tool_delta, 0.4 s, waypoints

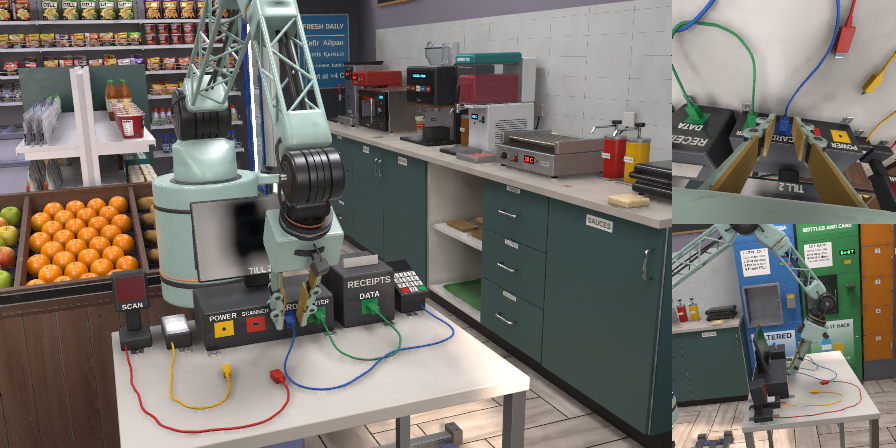R -101 479 1226, -17 87 47, -94 -1 -33, 34. Base. Camera 543, -1 24 97, 100 3 0

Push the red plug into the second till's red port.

R536515446498500495506 B500500500
